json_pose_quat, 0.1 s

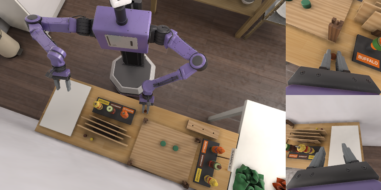R 472 -300 249, 67 0 -74, 0 -100 0, 54. L 518 198 23, 67 0 -74, 0 -100 0, 20. Base. Camera 701 207 1303, -23 -3 -97, -12 99 0
{"right": {"position": [0.472, -0.300, 0.249], "rotation": [0.002, -0.933, 0.000, -0.359], "gripper": 0.054}, "left": {"position": [0.518, 0.198, 0.023], "rotation": [0.001, -0.933, 0.002, -0.359], "gripper": 0.020}, "base": [0.000, 0.000, 0.000]}

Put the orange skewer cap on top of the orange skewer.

{"left": {"position": [0.520, 0.189, 0.065], "rotation": [0.000, -0.933, 0.002, -0.359], "gripper": 0.009}}
